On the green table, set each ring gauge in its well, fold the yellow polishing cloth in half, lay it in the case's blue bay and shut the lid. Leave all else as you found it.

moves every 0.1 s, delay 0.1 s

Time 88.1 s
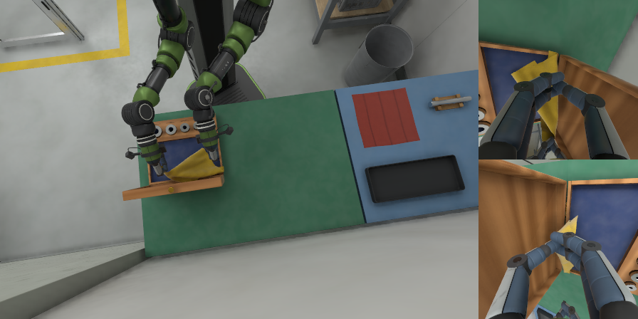C578 R430739290506592462479538590000t500496642i512497643m488500646e449709408 L477739301506592463521462410000t500500642i512500645m488501645e513694413

R485500501498505499500 L488500493i500514492m500514492
R494499501 L496499498
hold
hold
hold
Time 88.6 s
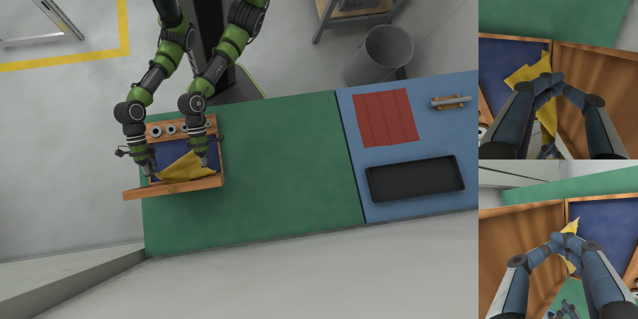C578 R422740290505591460487541590000t500496642i512497643m488500646e450709407 L471740297506591460513459409000t500500642i512500645m488501645e510690409

hold
hold
R501499502
L501499502
hold
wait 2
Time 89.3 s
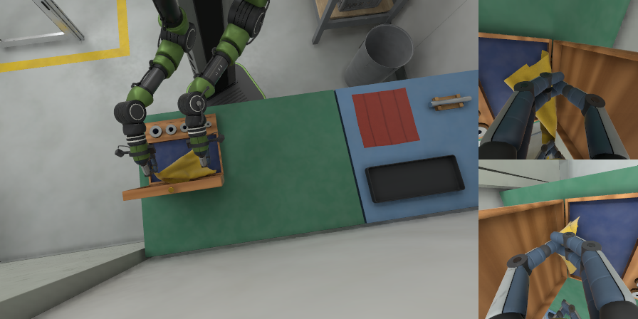C578 R422740290505591460487541590000t500496642i512497643m488500646e450709407 L471740296506591460513459410000t500500642i512500645m488501645e510690409

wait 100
L498503503500502500500t500485490
L495509505499504500500t500491494i500508495m500508495
L490520508498508501500t500503501i500497500m500496500
L486529511498511501500t500512504i500489502m500489502
L483536513497513502500t500512504i500489502m500489502
L482539514497514502500
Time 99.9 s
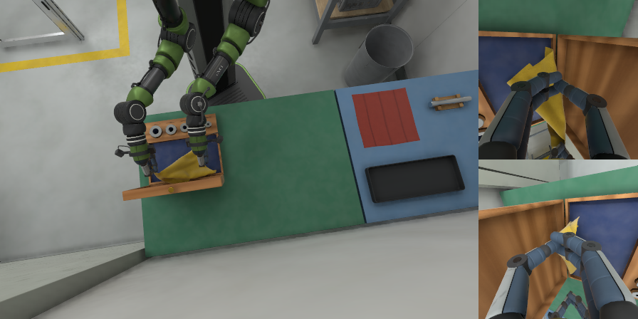C578 R422740290505591460487541590000t500496642i512497643m488500646e450709407 L468746298502591458505458409000t500504643i512495646m488495645e510692411

L483539512497515502500
L484538510497514502500t500502500
L487536507497513502500
L489532506497511501500
L492526504498509501500
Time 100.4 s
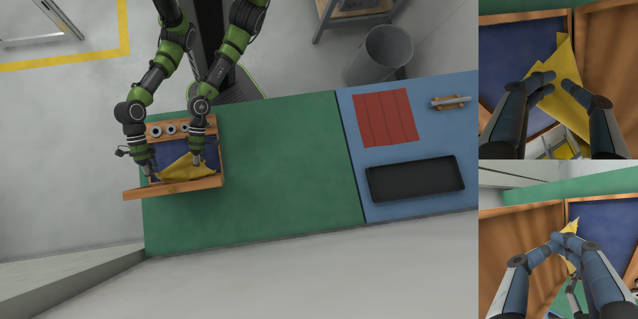C578 R422740290505591460487541590000t500496642i512497643m488500646e450709407 L461761302492589455490454412008t500513645i512488647m488488647e511693413

L495519504498507501500
L497510503
hold
hold
hold
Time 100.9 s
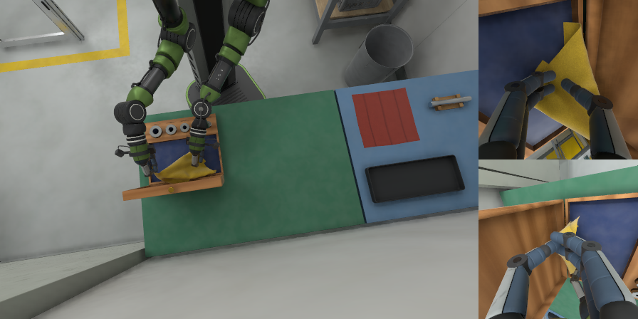C578 R422740290505591460487541590000t500496642i512497643m488500646e450709407 L459768302488588454483452414008t500513645i512488647m488488647e510691411

hold
L500499501
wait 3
L501500502
L500502502
L500504503501500500500
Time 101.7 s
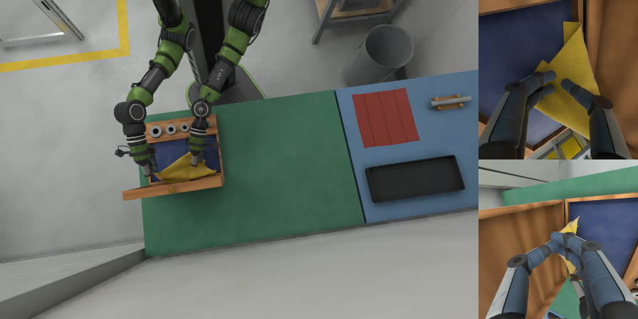C578 R422740290505591460487541590000t500496642i512497643m488500646e450709407 L459768302488588454483452414008t500513645i512488647m488488647e510691411

L498506504
L495506508502501500500
L492504511503501500500
L489502515505501501500
L488501518506501501500
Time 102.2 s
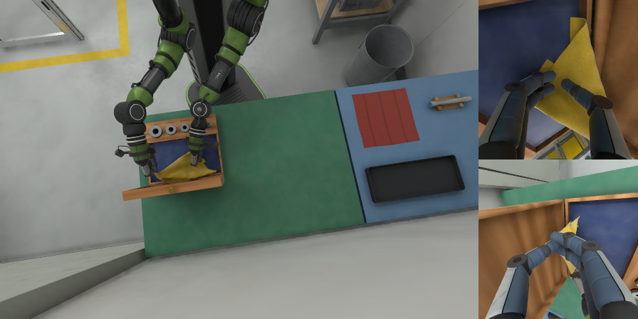C578 R422740290505591460487541590000t500496642i512497643m488500646e450709407 L458770304487589456483454413008t500513645i512488647m488488647e509691410

L487500520506501501500
L486500521506502501500
L485499520506502501500
L485500520506502501500i500497500m500499500
L486500520506501501500i500497501
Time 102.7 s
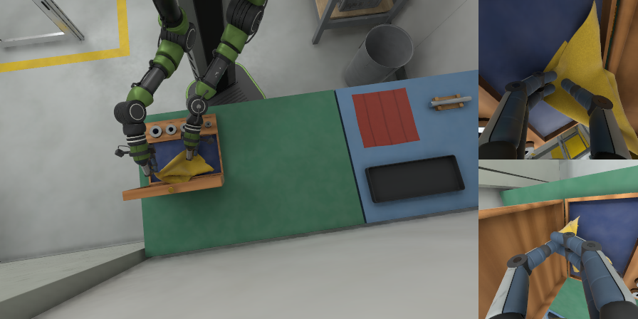C578 R422740290505591460487541590000t500496642i512497643m488500646e450709407 L452770311486592463482461410007t500513645i512490646m488489647e509692414

L486500519506501501500
L488500517505501501500i500497501m500498500
L491500514504501501500i500496501
L494500510m500497501
L497500506502500500500i500495502
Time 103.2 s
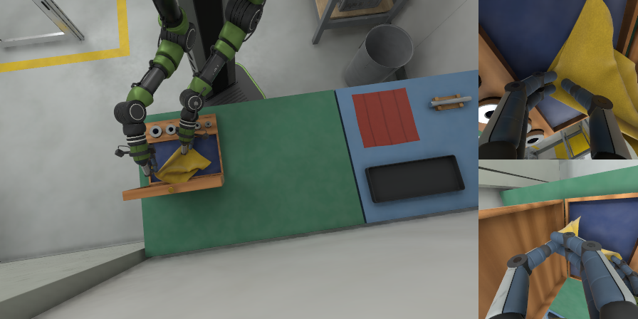C578 R422740290505591460487541590000t500496642i512497643m488500646e450709407 L447771318484594470481467407006t500513645i512490646m488490645e508693416

Lm500496502
hold
L500500502m500495502
Li500495502
hold
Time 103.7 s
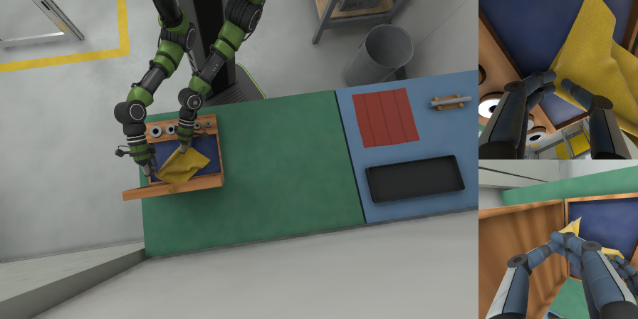C578 R422740290505591460487541590000t500496641i512497643m488500646e450709407 L447770319484595472481469407007t500513645i512489646m488489646e508693416

Lm500495502
Lm500494502
R500500501 L503501502
R500503502 L506501502500501499500i500495502m500494502
R500508502 L512501503500502498500
R500513503 L517501504500502497500
R500517504 L522501505500502497500
R500519505501500500500 L524501505501502497500
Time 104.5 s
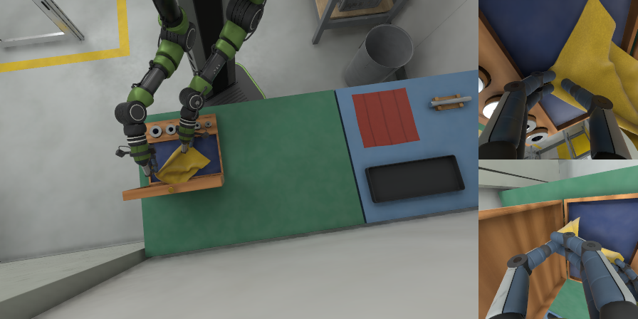C578 R422742290505591460487541590000t500496641i512497643m488500646e450709408 L449770319485595472479469407009t500513645i512488647m488486647e509695417

R500520508 L525501505501503497500
R499520512502500500500 L525501505501503496500m500499500
R498521517503500500500 L526501504500503496500
R497521521504500501500 L526501504500503496500i500497501m500500501
R497521524505500501500 L525501504500503496500m500500501
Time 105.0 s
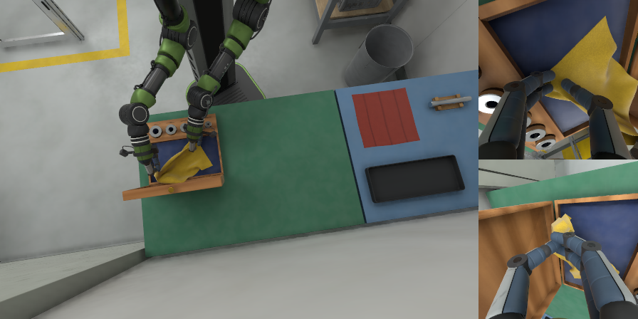C578 R422750293505592461487539591000t500496641i512497643m488500646e451709410 L457770321488596474474471408010t500513645i512487647m488486647e515698421

R497521526506500501500 L523501504500502496500
R497522528507500501500 L521501504500502496500m500499500
R497522529507500501500 L519501504500502497500m500499500
R496523530508500501500 L517501503i500498501m500499500
R496523530508500501500 L515500502500501498500m500499500
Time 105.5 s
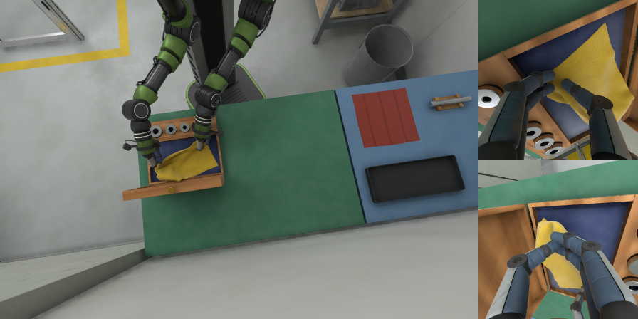C578 R420759303504595469487531594000t500496641i512497643m488500646e454708414 L466771322491596474470473409008t500513645i512487647m488488647e519701425

R496522530508500501500 L512500502500501498500
R497521529508500502500 L509500502i500499500
R498518526508500501500 L506500502500501499500
R498514521507500501500 L505500501
R498508515 Li500499500
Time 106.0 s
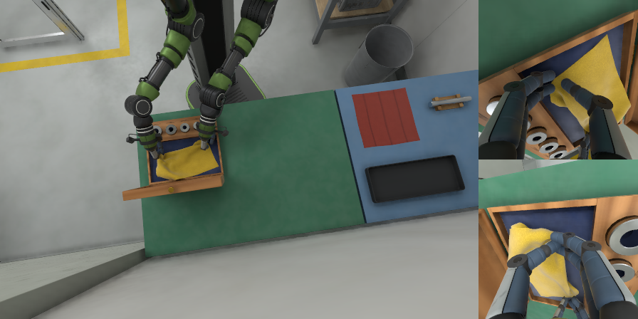C578 R419768314503598479486521597000t500496641i512497643m488500646e457707418 L470771323493596475468474409008t500513645i512487647m488488646e521702426

R499504509 Li500501500
hold
Lm500498501
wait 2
L500496501
L500493501
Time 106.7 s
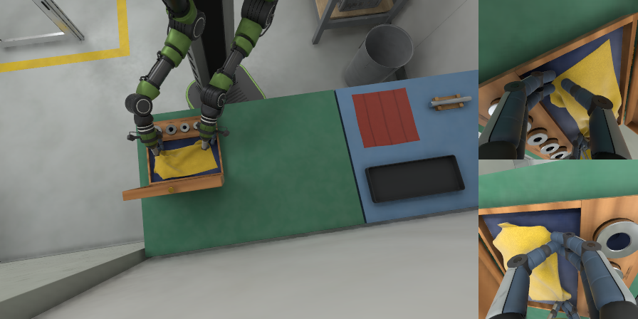C578 R418770318502599483486517598000t500496641i512497643m488500646e458707418 L470771322493597475468474409008t500513645i512488647m488488646e521702426

L496489501501498499500m500498501
L490487502502496499500m500499500
L481489502504493498500m500501499
L475494502505490498500
L476501501505490498500
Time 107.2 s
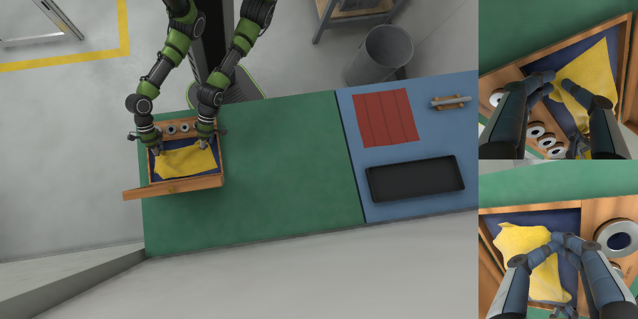C578 R419770318502599483486517598000t500496641i512497643m488500646e458707418 L468768323495597477471476407009t500513645i512488647m488487647e519701425

L481507501503492498500
L491509502
L499509503
L507506503
L514504503
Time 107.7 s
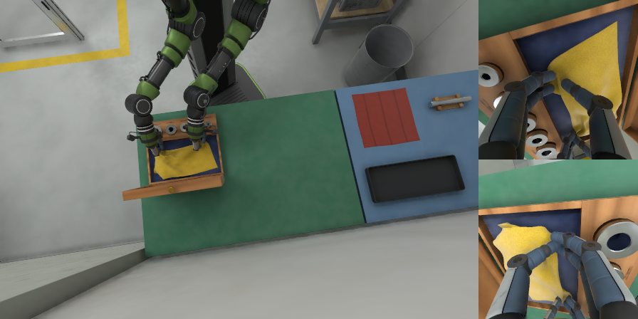C578 R418770318502599483486517598000t500496641i512497643m488500646e458706418 L462770323499598481479481404008t500513645i512488647m488488646e513697420

L519502503
Rt500519488 L521501503m500499501
R500500501501500500500t500512493i500494495m500488492 L519501503
R500499501502500501500t500496501i500510501m500506498 L516500503m500498501
R500499500504500501500t500484504i500518503m500515500 L511497502500500500500m500497501
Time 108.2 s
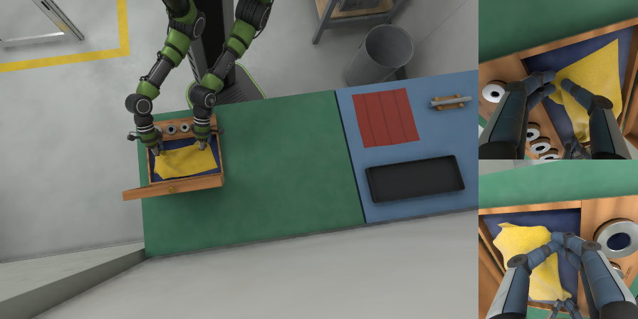C578 R418770318502599483486517598000t500496641i512498643m488500646e458707418 L468771323499598481479481404007t500513645i512488647m488490646e517700423

R500498500505500501500t500482504i500519503m500518501 L507492502m500497501
R500498500505500501500t500486503i500515502m500516502 L503484502m500497501
R501498500506500501500i500508501m500509501 L501476501m500499500
R501497500505500501500 L500473501
R500495500505500501500 L500473501m500501500
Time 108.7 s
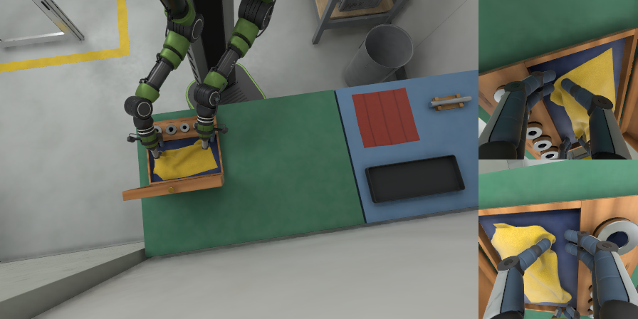C578 R418770318501599490486510598022t500479645i512519646m488518646e456707417 L471767324499598481479481404008t500513645i512488647m488487647e519701425

R500490501504500500500 L500480501
R500484502 L501487501
R500477503
R500472503
R500474502 L500498502
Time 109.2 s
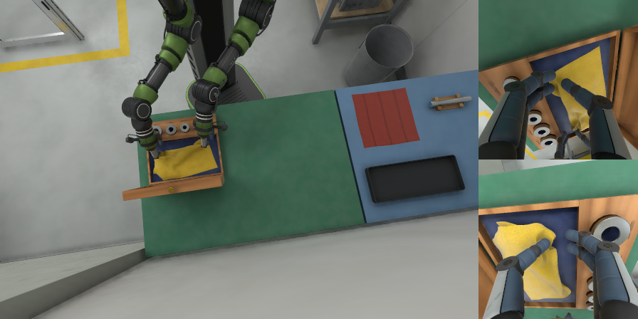C578 R418766318501600495486505599024t500479645i512520647m488520647e455707415 L471760324499598481479481404008t500513645i512488647m488488647e519701425

R500479502
R500487501
hold
hold
hold
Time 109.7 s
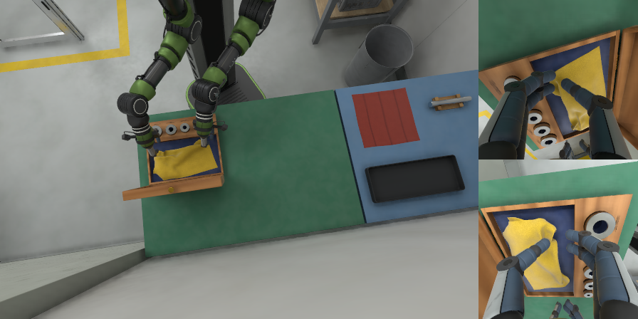C578 R418759318501600495486505599024t500479645i512520647m488520647e455707415 L471760324499598481479481404008t500513645i512488647m488488647e519701425

hold
L501500496
L501500489499501501500
L502501477
L503501467498502502500
L503501459497502502500
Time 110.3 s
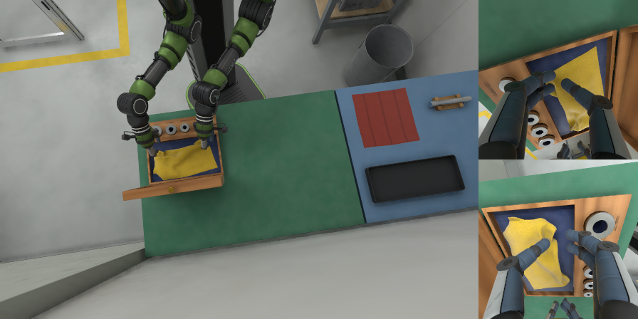C578 R418759318501600495486505599024t500479645i512520647m488520647e455707415 L471760321499598480479481404008t500513645i512488647m488488647e519700423

L503502456497503503500
L504506458
R501499502 L503511464498502502500
L503517473
L502521482
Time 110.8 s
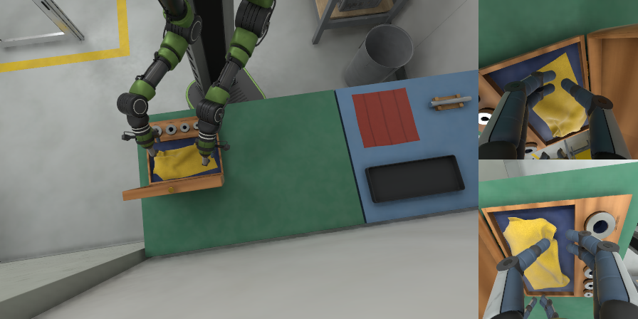C578 R418759318501600495486505599024t500479645i512520647m488520647e455707415 L472762304495597478476478405008t500513645i512488647m488488647e515692409

L502520490499500501500
L500517496
L498512503
L496507509
L494504516
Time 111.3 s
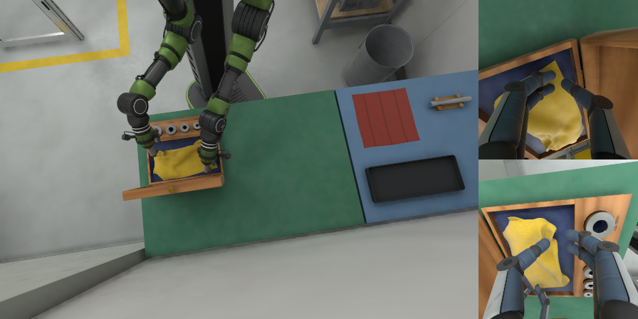C578 R418759318501600495486505599024t500479645i512520647m488520647e455707415 L472770299494597477476476406008t500513645i512488647m488488647e512685401

L492501521
L490500524i500499500
L490500525m500499500
L489500524
L490500524m500498500
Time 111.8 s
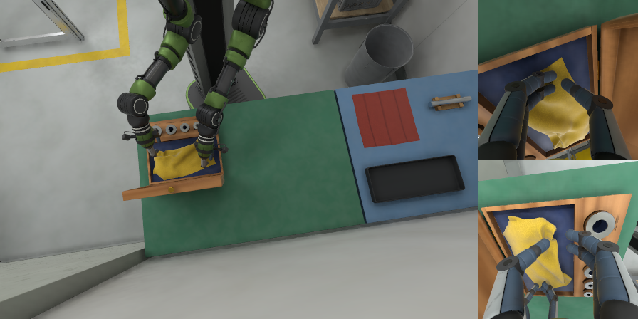C578 R419759318501600495486505599024t500479645i512520647m488520647e455707415 L469771306494597477476476406007t500513645i512489646m488489646e513690408

R500499501 L490500523
L491500521i500497501m500497501
L493498516
L496497511m500497501
L498491506i500497501m500497501
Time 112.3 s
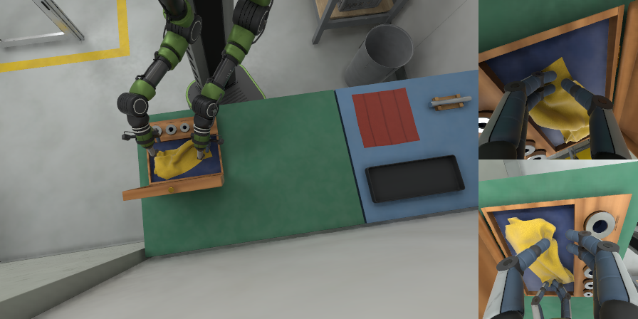C578 R418759318501600495486505599024t500479645i512520647m488520647e455707415 L465771314494597477476476406007t500513645i512489646m488489646e514695415

L499486503
L500482502i500501500m500500501
L500483502m500501500
L500487501
L500492501
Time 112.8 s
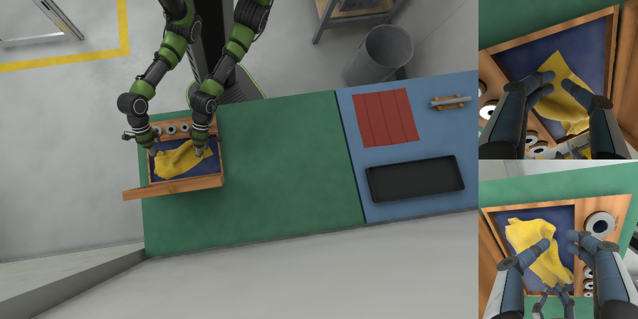C578 R418759318501600495486505599024t500479645i512520647m488520647e455707415 L464766315494597477476476406009t500513645i512487647m488487647e515697417

hold
hold
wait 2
R500498501 L500498501
Re499507499 Le501507501
Re499513498 Le501514502
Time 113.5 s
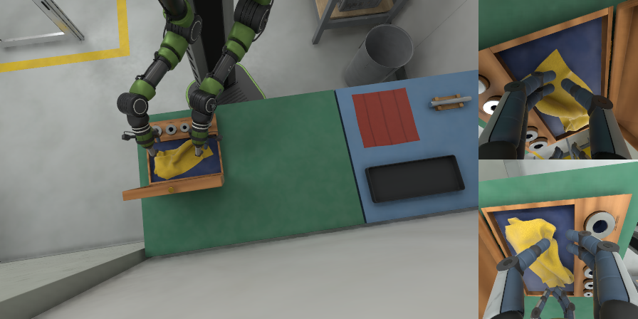C578 R418759318501600495486505599024t500479645i512520647m488520647e455707415 L464765315494597477476476406008t500513645i512488647m488487647e515697418

Re499519498 Le502521503
Re499522498 Le502524503
Re498524497 Le502526503
Re498525496 Le501526502
Re498525496 Le501525501
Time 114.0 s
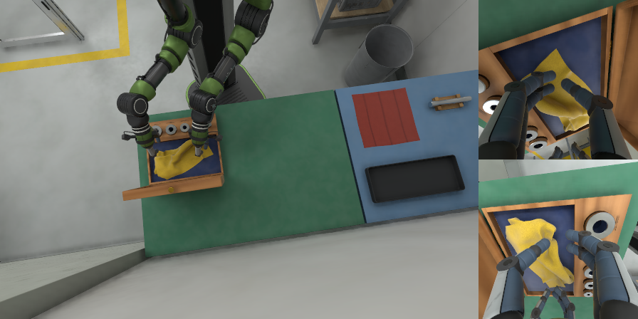C578 R418758318501600495486505599024t500479645i512520647m488520647e455714415 L464765315494597477476476406008t500513645i512488647m488487647e516704419

Re498522496 Le500522501
R500500502e498518496 L501499501e500517500
Re498512497 L501500501e500511500
hold
hold
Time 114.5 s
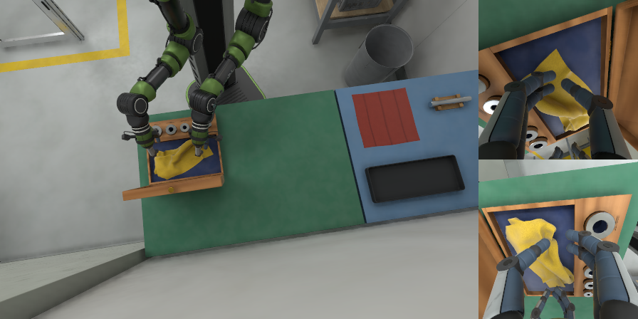C578 R418759318501600495486505599024t500479645i512520647m488520647e454722413 L464764315494597477476476406008t500513645i512488647m488487647e516712419

hold
hold
L503501501496497500500
R501499501 L506503500493494501500
L510508500490491502500
L512512499489490502500
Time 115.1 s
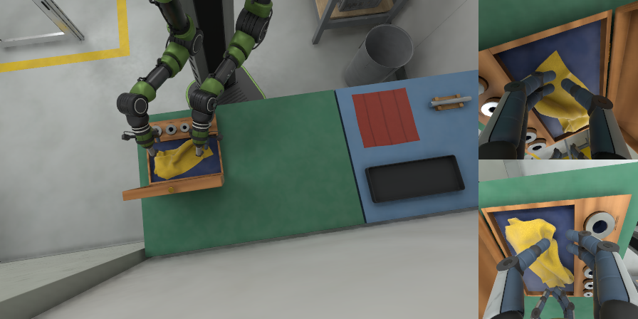C578 R418759318501600495486505599024t500479645i512520647m488520647e454723413 L465765315495596474479474406008t500513645i512488647m488487647e516714420

L510514499491493502500
L507513498494496501500
L505510495
L505507491498499500500
L506503485
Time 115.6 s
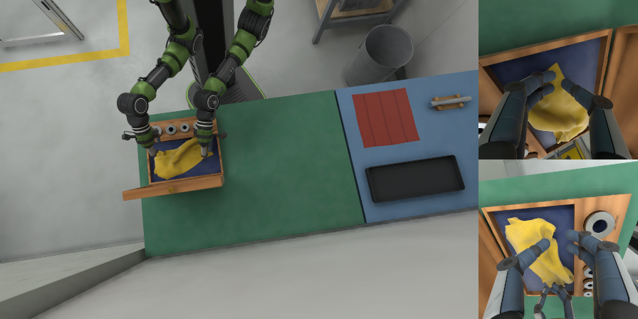C578 R419758318501600495486505599024t500479645i512520647m488520647e454723413 L469770313495593464488464408008t500513645i512488647m488487647e518715424

L507501482
L508501479
L508501478
L508500477
L509500477
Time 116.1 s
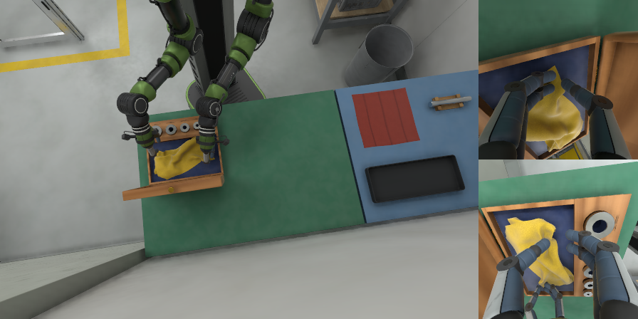C578 R418758318501600495486505599024t500479645i512520647m488520647e454723413 L471771306495593463488463408008t500513645i512488647m488488647e517713418

L508500479
L507500482
L506499487
L504497491
L502491496
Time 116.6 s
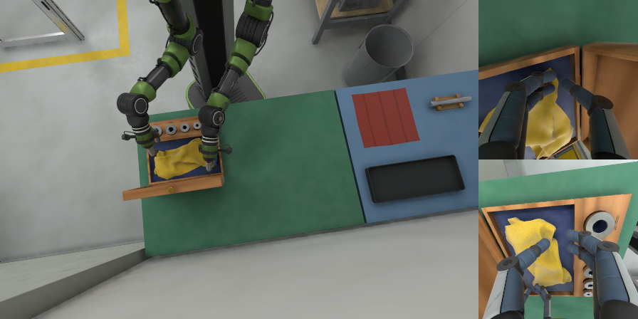C578 R418759318501600495486505599024t500479645i512520647m488520647e454723413 L474771298496593463488463408008t500513645i512488647m488488647e516709411

L501485499
L500482500
L500483502
L500487501
hold
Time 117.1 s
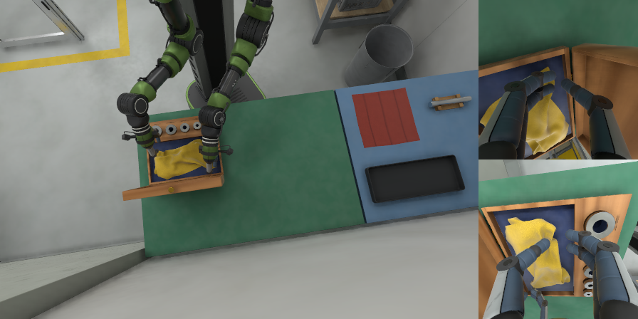C578 R419759318501600495486505599024t500479645i512520647m488520647e454723413 L474766297496593463488463408008t500513645i512488647m488488647e516708411

L500496501
hold
hold
hold
L499498504503496501500t500504500i500496500m500496500
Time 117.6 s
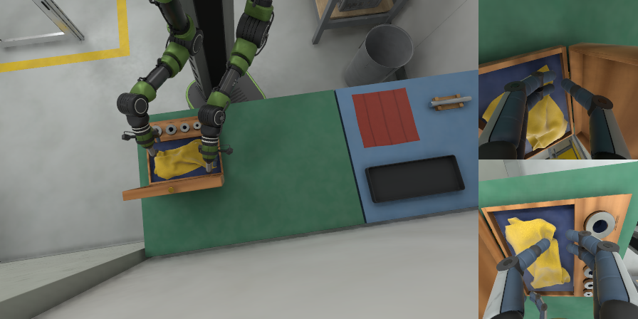C578 R418759318501600495486505599024t500479645i512520647m488520647e454723413 L474764297496593463488463408008t500513645i512488647m488488647e516709411

L497498507506491501500t500513500i500487500m500488500
L494496513511482502500t500520500i500480500m500480500
L491496518516475503500t500525500i500475500m500475500
L489495522520469503500t500519500i500480500m500480500
L488493523522466503500
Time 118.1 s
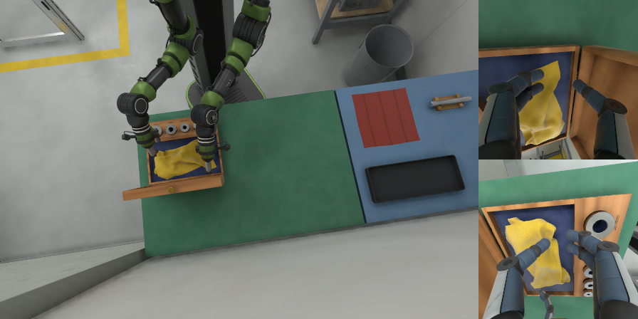C578 R418759318501600495486505599024t500479645i512520647m488520647e454723413 L472764301499597474507475404052t500536646i512466647m488466647e513706409

L489494522521468503500
L492494519518473502500
L495496514512482502500
L497497509507490501500
L499498505
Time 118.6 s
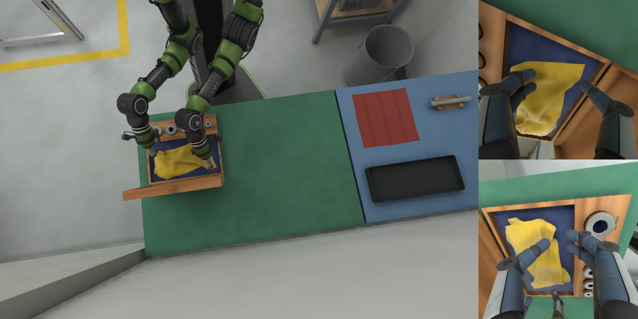C578 R418759318501600495486505599024t500479645i512520647m488520647e454723413 L469762308500600498543498410068t500543646i512458647m488458647e505696400

L500498503502498500500
hold
hold
hold
hold
L500500501
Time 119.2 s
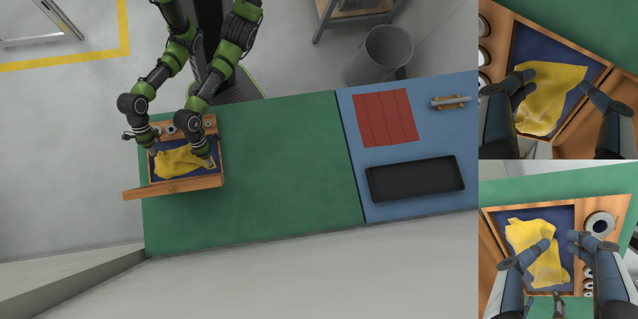C578 R418759318501600495486505599024t500479645i512520647m488520647e454723413 L468762309500600501545501411068t500543646i512458647m488458647e504694398

L500502501
L500507501
L500513502
L501518502
L501520502
L500518501
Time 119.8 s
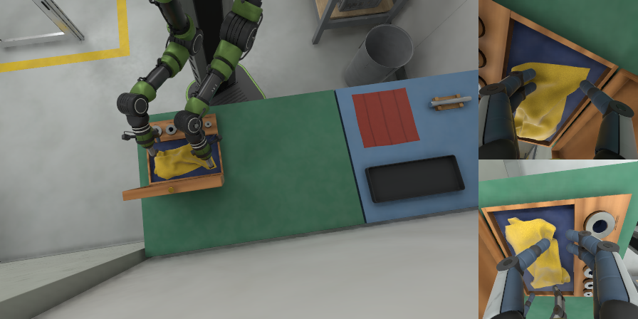C578 R418759318501600495486505599024t500479645i512520647m488520647e454723413 L468766309500600501545501411068t500543646i512458647m488458647e503693398

L500514501
L500509501
hold
hold
L501501502
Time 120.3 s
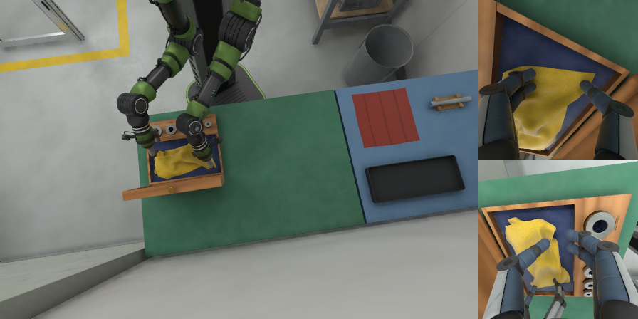C578 R418759318501600495486505599024t500479645i512520647m488520647e454723413 L468771309500600501545501411068t500543646i512458647m488458647e502691396

hold
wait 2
L501500502499500500500t500495500i500505500m500505500
hold
L501500502498500500500t500495500
Lt500495500i500505500m500505500
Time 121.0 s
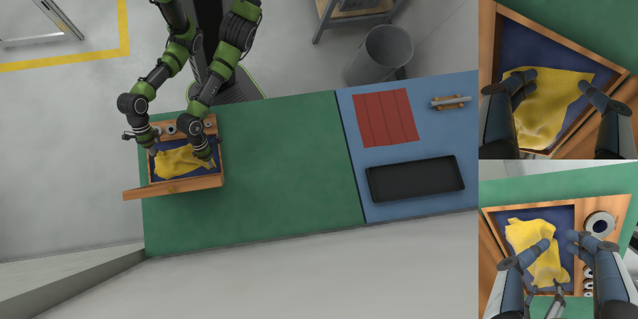C578 R418759318501600495486505599024t500479645i512520647m488520647e454723413 L468771309500600501545501411062t500539646i512461647m488459647e503691396

Lt500495500i500505500m500505500
Lt500495500i500505500m500505500
Lt500495500i500505500m500505500
Lt500495500i500505500m500505500
Lt500495500i500506500m500505500
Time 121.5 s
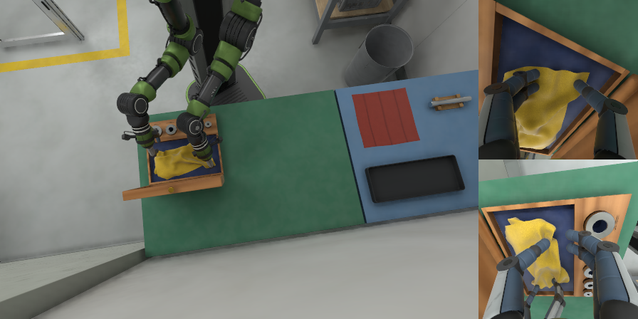C578 R418759318501600495486505599024t500479645i512520647m488520647e454723413 L468771309500600499545500411051t500532646i512464647m488463647e503692397

Lt500495500m500505500
Lt500495500i500506500m500505500
Lt500495500m500505500
Lt500495500i500506499m500505500
Lt500495500m500505500
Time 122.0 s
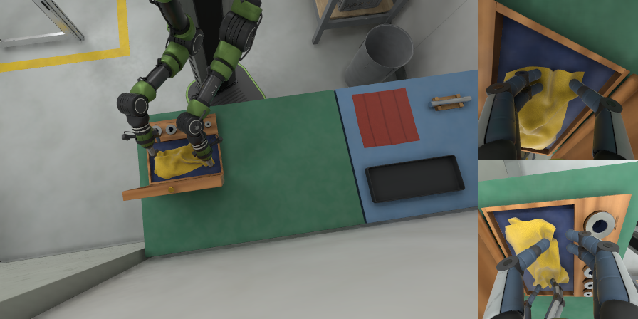C578 R418759318501600495486505599024t500479645i512520647m488520647e454723413 L468771309500600500545500411040t500525646i512466647m488470647e503692397

Lt500495500m500505500
Lt500495500i500505500m500505500
Lt500494500i500505500m500505500
Lt500494500i500505500m500505500
Lt500494500i500505500m500505500
